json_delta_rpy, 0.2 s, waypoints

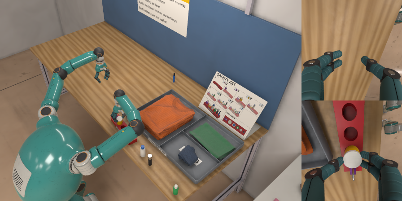R 495 42 79, 0 13 -99, -99 15 2, 33, tips 0 -25 145, 12 26 146, -12 25 146. L 580 364 181, 0 0 -100, -99 -11 0, 42, tips 0 30 146, 12 -29 147, -12 -29 147. Base. Camera -203 -1139 1488, 47 57 -68, 77 -64 -1

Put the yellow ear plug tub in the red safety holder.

{"right": {"position": {"x": 0.4, "y": 1.6, "z": -1.1}, "rotation": {"roll": -2.9, "pitch": 0.5, "yaw": 0.0}, "grip": 0.15, "thumb": {"thumb_x": 0.0, "thumb_y": 18.0, "thumb_z": -6.6}, "index": {"index_x": 0.0, "index_y": -15.8, "index_z": -4.2}, "middle": {"middle_x": 0.0, "middle_y": -14.6, "middle_z": -4.0}}, "left": {"thumb": {"thumb_x": 0.0, "thumb_y": -0.5, "thumb_z": -0.1}, "index": {"index_x": 0.0, "index_y": 0.4, "index_z": -0.1}, "middle": {"middle_x": 0.0, "middle_y": -0.2, "middle_z": 0.0}}, "base": {"forward": 0.0, "left": 0.1, "turn_left": 0.0}}
